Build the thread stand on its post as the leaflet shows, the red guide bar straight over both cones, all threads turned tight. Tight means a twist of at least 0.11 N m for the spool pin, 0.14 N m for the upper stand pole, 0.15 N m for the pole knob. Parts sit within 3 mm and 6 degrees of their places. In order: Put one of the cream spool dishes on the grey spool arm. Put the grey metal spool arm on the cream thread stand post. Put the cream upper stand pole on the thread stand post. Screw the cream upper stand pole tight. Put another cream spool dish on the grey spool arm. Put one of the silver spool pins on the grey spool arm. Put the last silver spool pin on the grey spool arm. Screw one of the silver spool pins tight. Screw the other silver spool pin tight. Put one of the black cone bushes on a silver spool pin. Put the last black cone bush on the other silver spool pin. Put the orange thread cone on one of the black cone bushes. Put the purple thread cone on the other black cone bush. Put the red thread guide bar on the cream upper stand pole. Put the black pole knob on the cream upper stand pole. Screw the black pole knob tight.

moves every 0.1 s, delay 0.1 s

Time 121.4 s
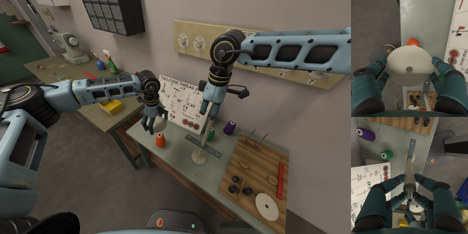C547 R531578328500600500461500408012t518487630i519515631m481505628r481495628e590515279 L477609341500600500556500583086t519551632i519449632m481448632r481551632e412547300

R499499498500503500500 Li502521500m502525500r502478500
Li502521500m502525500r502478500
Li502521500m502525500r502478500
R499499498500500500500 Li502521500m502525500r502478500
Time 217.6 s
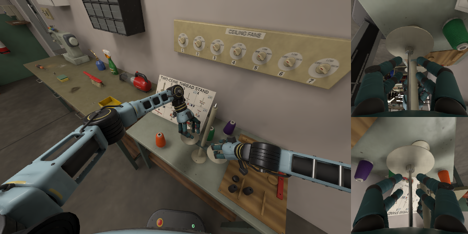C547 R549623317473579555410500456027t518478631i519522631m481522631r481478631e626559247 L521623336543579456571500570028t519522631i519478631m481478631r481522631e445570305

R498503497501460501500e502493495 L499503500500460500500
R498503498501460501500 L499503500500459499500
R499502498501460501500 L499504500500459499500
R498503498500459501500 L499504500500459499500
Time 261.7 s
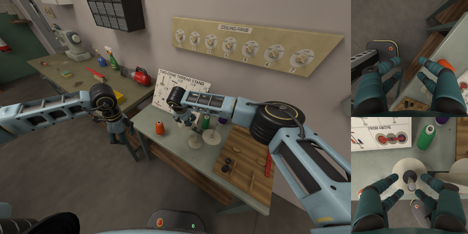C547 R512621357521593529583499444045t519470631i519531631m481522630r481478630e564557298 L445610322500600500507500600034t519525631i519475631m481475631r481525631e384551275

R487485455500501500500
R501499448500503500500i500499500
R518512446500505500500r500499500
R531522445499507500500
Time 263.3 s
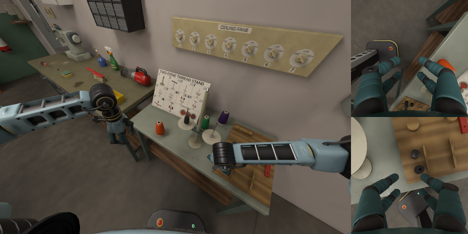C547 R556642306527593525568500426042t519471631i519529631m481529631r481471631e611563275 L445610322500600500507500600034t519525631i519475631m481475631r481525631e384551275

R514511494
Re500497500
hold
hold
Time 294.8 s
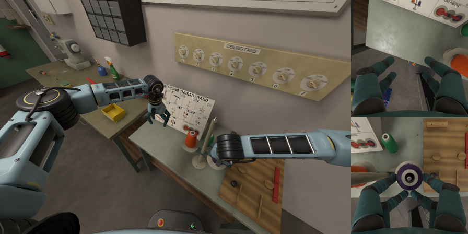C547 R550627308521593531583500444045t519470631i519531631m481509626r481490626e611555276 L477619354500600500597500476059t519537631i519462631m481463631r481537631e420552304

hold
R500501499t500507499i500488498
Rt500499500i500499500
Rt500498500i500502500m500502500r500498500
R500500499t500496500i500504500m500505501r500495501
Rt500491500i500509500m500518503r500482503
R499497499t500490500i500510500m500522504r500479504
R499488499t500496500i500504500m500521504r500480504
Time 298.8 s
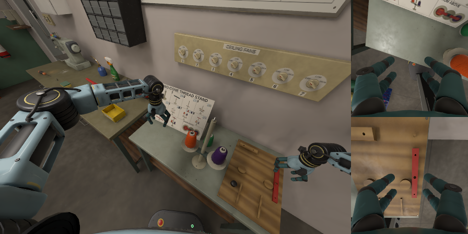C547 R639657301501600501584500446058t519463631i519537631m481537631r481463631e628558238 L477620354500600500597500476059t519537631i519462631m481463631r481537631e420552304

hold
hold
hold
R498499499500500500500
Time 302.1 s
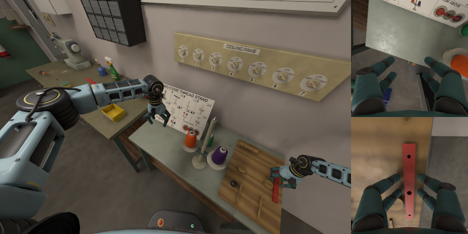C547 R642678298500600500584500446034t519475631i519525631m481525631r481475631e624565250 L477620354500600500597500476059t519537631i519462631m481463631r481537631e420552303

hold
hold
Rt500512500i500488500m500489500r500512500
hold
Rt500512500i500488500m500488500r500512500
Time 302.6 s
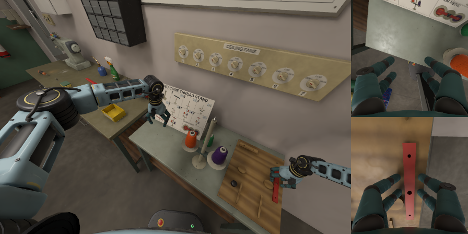C547 R642678299500600500584500446032t519476631i519524631m481524631r481476631e624565250 L477620354500600500597500476059t519537631i519462631m481463631r481537631e420552304

Rt500502499i500495498m500496499r500505498
Rt500504497i500491496m500492496r500508496
Rt500506497i500489495m500490496r500510496
R499498499r500509496
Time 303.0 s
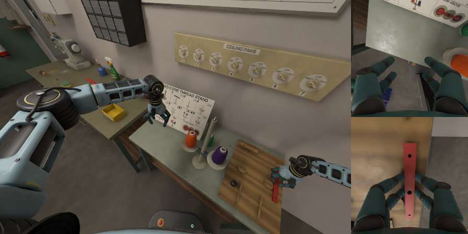C547 R642678299500600500584500446018t519483631i519518631m481517631r481483631e624566250 L477620354500600500597500476059t519537631i519462631m481463631r481537631e420552304

R499492499m500492497r500509497
R499487499t500505498
R499483499
R497484498500502500500
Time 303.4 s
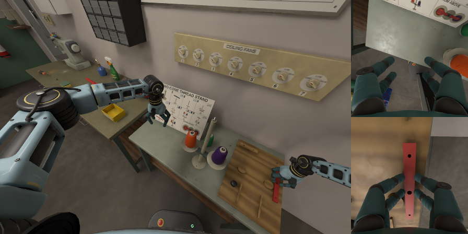C547 R641676298500600500584500446017t519484631i519517631m481517631r481483631e625564249 L477620354500600500597500476059t519537631i519462631m481463631r481537631e420552304

R495487496500505500500
R491491495500509500500
R487495492500513500500
R485497490500517500500
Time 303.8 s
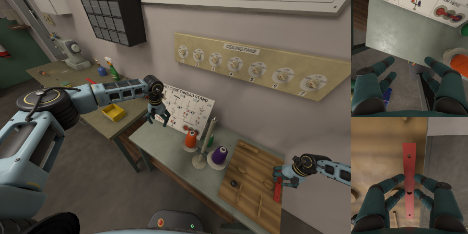C547 R640672298500600500581500442017t519483630i519517631m481517631r481483631e626562245 L477620354500600500597500476059t519537631i519462631m481463631r481537631e420552304

R484498489500518500500
R483498488500519500500
R482499488500518500500
R482499488500518500500
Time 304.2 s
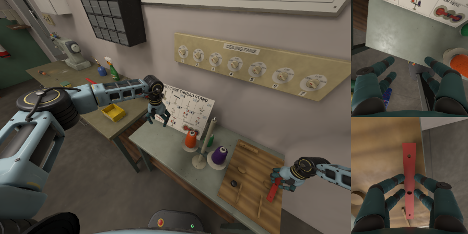C547 R635671294500600500568500427017t519483630i519517631m481517631r481483631e627560242 L477620354500600500597500476059t519537631i519462631m481463631r481537631e420552304

R482499488500518500500
R482499488500518500500
R482499488500519500500
R482499488500519501500
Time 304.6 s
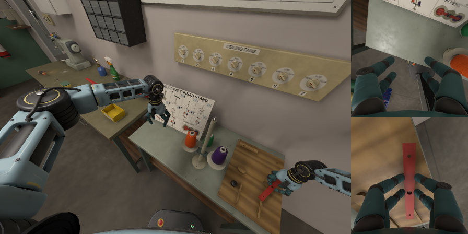C547 R630671290501600500550500414017t519483630i519517631m481517631r481483631e628559238 L477620354500600500597500476059t519537631i519462631m481463631r481537631e420552304

R482499487500519501500
R482499487500518500500
R481499487500518500500
R481499488500518500500
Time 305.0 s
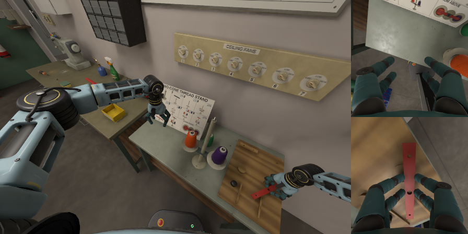C547 R624671286500600500530500405017t519483630i519517631m481517631r481483631e628559235 L477620354500600500597500476059t519537631i519462631m481463631r481537631e420552304

R480499488500518500500
R481499488500518500500
R481499487500519500500
R481499487500519501500
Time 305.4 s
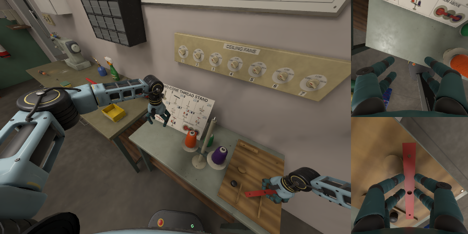C547 R618671282501600500509500400017t519483630i519517631m481517631r481483631e628558233 L477620354500600500597500476059t519537631i519462631m481463631r481537631e420552304

R480499487499519501500
R480500487499518500500
R480500488500518500500
R480499488500518500500
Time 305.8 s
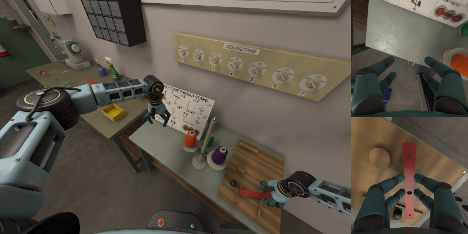C547 R611671278500600500486500401017t519483630i519517631m481517631r481483631e628558231 L477620354500600500597500476059t519537631i519462631m481463631r481537631e420552304

R480499488500518500500
R479499487500518500500
R479499487500518500500
R479500488500518500500
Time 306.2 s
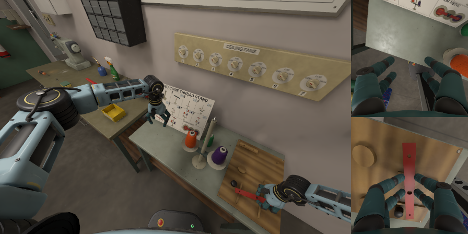C547 R605671274500600500465500406017t519483630i519517631m481517631r481483631e628558230 L477620354500600500597500476059t519537631i519462631m481463631r481537631e420552304

R481501489500517500500
R484503491500513501500
R489506494500509501500
R494509496
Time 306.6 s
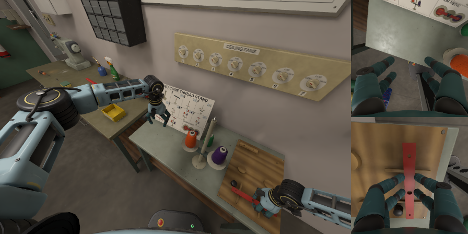C547 R598672271500600500447500415017t519483630i519517631m481517631r481483631e628558231 L477620354500600500597500476059t519537631i519462631m481463631r481537631e420552304

R498511498
R499509499
hold
R499502499
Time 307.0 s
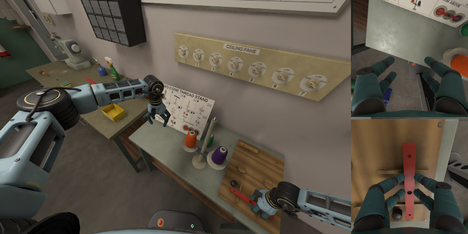C547 R597675270499600500444499417017t519483630i519517631m481517631r481483631e628560233 L477620354500600500597500476059t519537631i519462631m481463631r481537631e420552304

R499500499
R499500499500500499500
hold
hold
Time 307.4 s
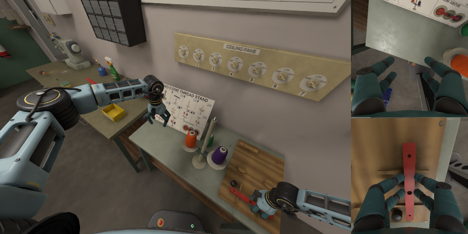C547 R597676270500600500444500417017t519483630i519517631m481517630r481483631e628560234 L477620354500600500597500476059t519537631i519462631m481463631r481537631e420552304

hold
Rt500504499i500493498m500493498r500507498
Rt500501499i500498499m500498499r500502499
Rt500499500i500501500m500501500r500499500
Rt500497500i500503500m500503500r500497500
Rt500496500i500504500m500504500r500496500
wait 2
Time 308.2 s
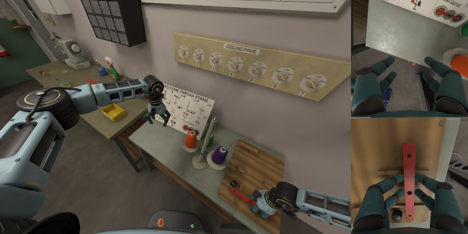C547 R597676270500600500444500417022t519481630i519519631m481519631r481481631e628560234 L477620354500600500597500476059t519537631i519462631m481463631r481537631e420552304

Ri500503500
hold
R497500500
R496501502
R494501503
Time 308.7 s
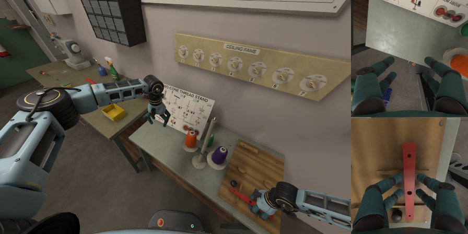C547 R597676270500600500444500417027t519479630i519522630m481521631r481478631e628561234 L477620354500600500597500476059t519537631i519462631m481463631r481537631e420552304

R494502503
R493501503m500501500r500499500
R494501502t500499500
Rt500499500
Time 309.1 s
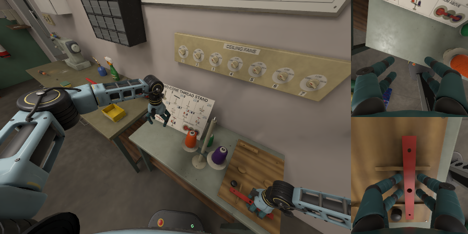C547 R595677271500600500444500417028t519479630i519522630m481522631r481478631e628562236 L477620354500600500597500476059t519537631i519462631m481463631r481537631e420552304

R497500500t500499501
Rt500499501
Rm500501500r500499500
hold
hold
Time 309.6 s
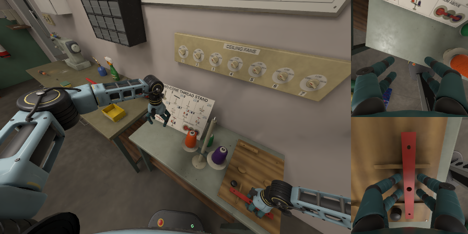C547 R594677271500600500444500417030t519477631i519522630m481523631r481477631e627562237 L477620354500600500597500476059t519537631i519462631m481463631r481537631e420552304

Rt500511500i500490500m500489500r500511500
Rt500504499i500496499m500495499r500505499
Rt500504499i500497500m500497500r500503500
Rt500502499i500498499m500498499r500502499
Rt500509498i500489497m500489497r500511497
Rt500514495i500481493m500481493r500520492
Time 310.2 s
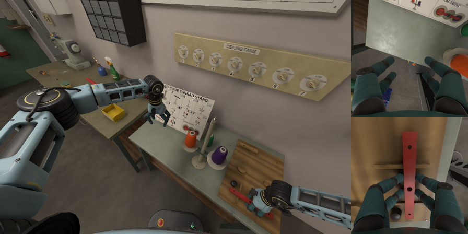C547 R594677271500600500444500417021t519482631i519519630m481519631r481481631e627562237 L477620354500600500597500476059t519537631i519462631m481463631r481537631e420552304

Rt500515494i500477490m500478490r500523490
hold
R499491500r500521491
R498477502m500479491
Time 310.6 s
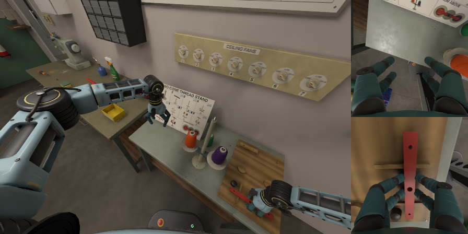C547 R594677271500600500444500417016t519485630i519517630m481516630r481484630e627562237 L477620354500600500597500476059t519537631i519462631m481463631r481537631e420552304

R496460506
R493448512
R489441517
R487438520
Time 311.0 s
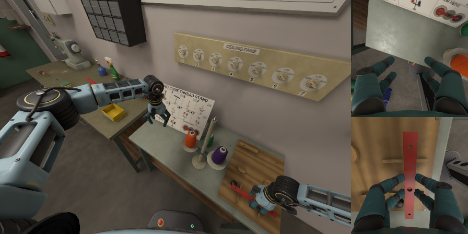C547 R593666273500600500444500417016t519485630i519517630m481516630r481484630e628558231 L477620354500600500597500476059t519537631i519462631m481463631r481537631e420552304

R487437521
R487436522
R487436522
R486436522
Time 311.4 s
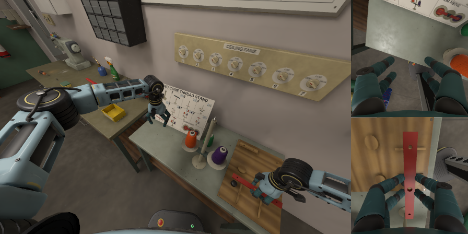C547 R589645281500600500444500417016t519485630i519517630m481516630r481484630e628554225 L477620354500600500597500476059t519537631i519462631m481463631r481537631e420552304

R486436522
R486436522
R486435522500499501500
R486435522
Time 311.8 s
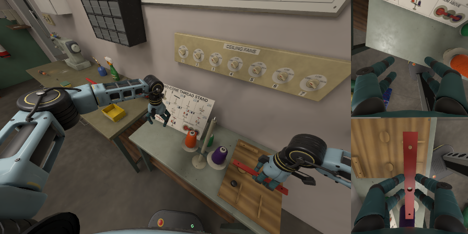C547 R585623288501600500444500417016t519485630i519517630m481516630r481484630e628553227 L477620354500600500597500476059t519537631i519462631m481463631r481537631e420552304

R486435522
R487436521
R486436521
R486436522e493483539
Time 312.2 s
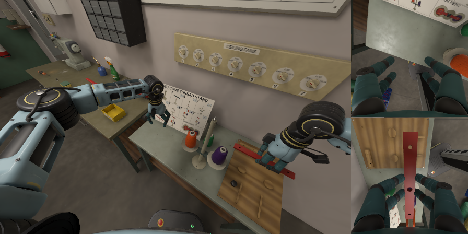C547 R581601296500600500444500417016t519485630i519517630m481516630r481484630e628551236 L477620354500600500597500476059t519537631i519462631m481463631r481537631e420552304

R483439522e491479541
R479444523
R471454523
R462465524
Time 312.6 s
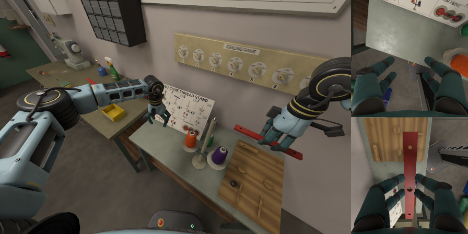C547 R576581303500600500444500417016t519485630i519517630m481516630r481484630e626546249 L477620354500600500597500476059t519537631i519462631m481463631r481537631e420552304

R453477526
R446487527
R440494527
R437498527
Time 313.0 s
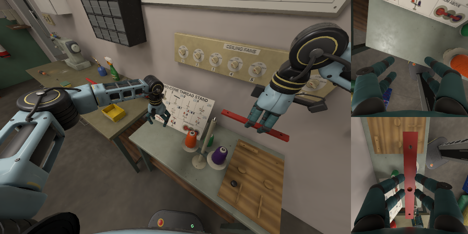C547 R562572312501600499444500417016t519485630i519517630m481516630r481484630e618540266 L477620354500600500597500476059t519537631i519462631m481463631r481537631e420552304

R442503524
R454510519
R469512512
hold
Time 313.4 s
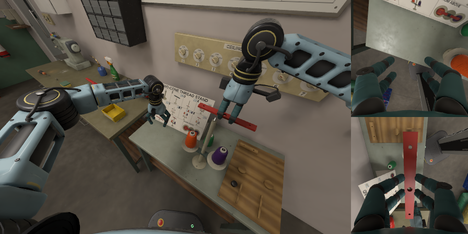C547 R543572320501600499444500417016t519485630i519517630m481516630r481484630e605537280 L478620354500600500597500476059t519537631i519462631m481463631r481537631e420552303

R495504501
hold
hold
hold
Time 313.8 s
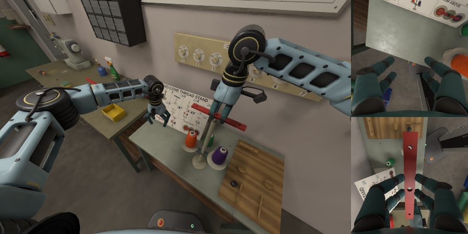C547 R539575322500600500444500417016t519485630i519517630m481516630r481484630e602537283 L477620354500600500597500476059t519537631i519462631m481463631r481537631e420552303

hold
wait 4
R501503499500498500500
R501507499500497500500
R501510499e502502499
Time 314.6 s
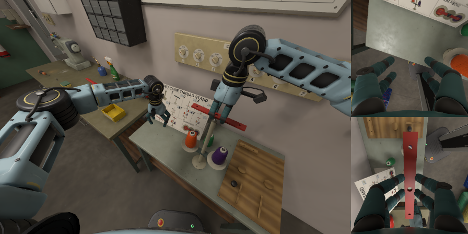C547 R539575322500600500445500417016t519485630i519517630m481516630r481484630e602537283 L477620354500600500597500476059t519537631i519462631m481463631r481537631e420552303

R501510499
R500507499
hold
hold
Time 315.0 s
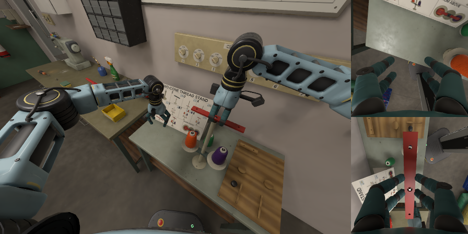C547 R539578322500600500447500415016t519485630i519517630m481516630r481484630e603538282 L477620354500600500597500476059t519537631i519462631m481463631r481537631e420552303

hold
hold
R499501499
R499502499
R499503499
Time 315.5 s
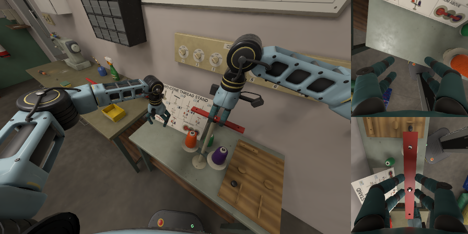C547 R539579322500600500447500415016t519485630i519517630m481516630r481484630e603538282 L477620354500600500597500476059t519537631i519462631m481463631r481537631e420552303

R499503499
R500503499
R500504499
R500505499
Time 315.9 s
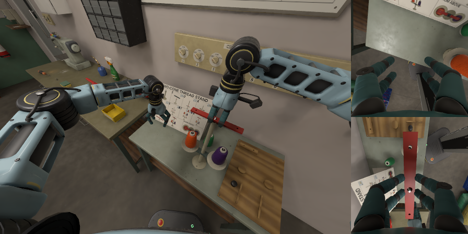C547 R539580322500600500447500415016t519485630i519517630m481516630r481484630e603539282 L477620354500600500597500476059t519537631i519462631m481463631r481537631e420552303

R500505499
hold
hold
Rt500510496i500483493m500484493r500516493
R500502499t500503499i500494498m500494498r500505498
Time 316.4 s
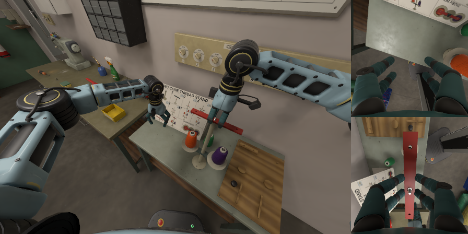C547 R539582323500600500447500415018t519484630i519518630m481517630r481483630e603540283 L477620354500600500597500476059t519537631i519462631m481463631r481537631e420552304

R500501499t500499500i500501500m500501500r500499500
R500500499t500497500i500503500m500503500r500497500
Rt500495500i500505500m500505500r500495500
R500498499t500491500i500509500m500508500r500491500
R500490498i500507500r500493500
R499481498t500495501i500504501
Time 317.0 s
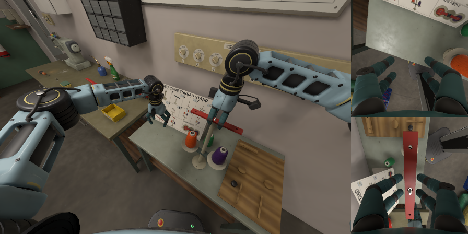C547 R539581323500600500447500415031t519477630i519524630m481523630r481477631e603540282 L477620354500600500597500476059t519537631i519462631m481463631r481537631e420552303

R499475498
R499475499
R500482499
Rm500500501
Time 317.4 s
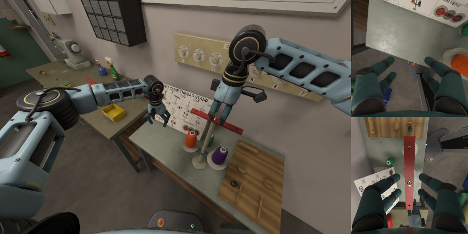C547 R539574323500600500447500415036t519474631i519526631m481526631r481474631e602537283 L477620354500600500597500476059t519537631i519462631m481463631r481537631e420552304

hold
hold
hold
R509499495500499500500t500497500i500503500m500503500r500497501
R521499490500497500500
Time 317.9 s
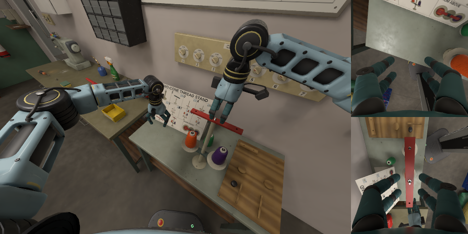C547 R539572322500600500447500415036t519474631i519526631m481526631r481474631e602536282 L477620354500600500597500476059t519537631i519462631m481463631r481537631e420552303

R538500483500496500500
R551500477500494500500r500498500
R559500474500494500500
R562500472499493500500
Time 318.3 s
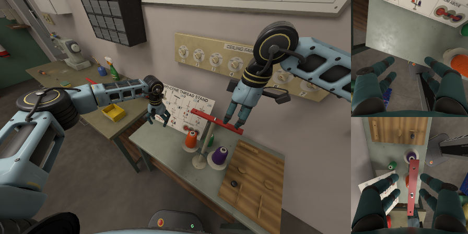C547 R552572317500600501451500413042t519471631i519529631m481529631r481471631e610538275 L477620354501600500597499476059t519537631i519462631m481463631r481537631e420552303

R561501473499493499500
R557503474499493499500
R549511476500493499500
R540520478500493499500
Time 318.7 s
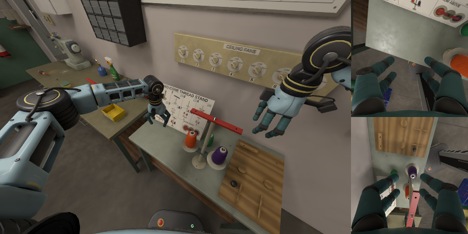C547 R572573309499600500458500409042t519471631i519529631m481529631r481471631e622543259 L477620354500600500597500476059t519537631i519462631m481463631r481537631e420552304

R528533481499493499500
R516544484499494499500
R505555487499494499500
R498561489500493499500
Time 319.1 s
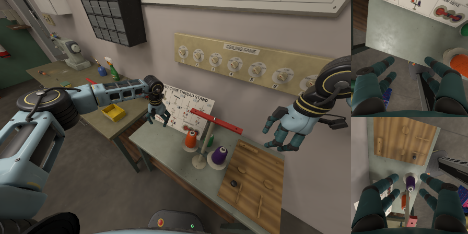C547 R582585303500600500466500406042t519471631i519529631m481529631r481471631e627548245 L477620354500600500597500476059t519537631i519462631m481463631r481537631e420552304

R495564490500493500500
R494565490500493500500
R493566489501493500500
R493566489501493500500
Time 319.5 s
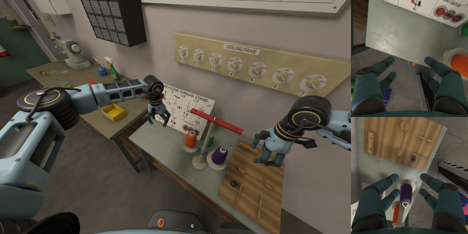C547 R581608300500600499474499404042t519471631i519529631m481529631r481471631e628552241 L477620354500600500597500476059t519537631i519462631m481463631r481537631e420552304

R493566490501493500500
R493565490501493500500e499509509
R494565490501493500500
R494565490501493500500
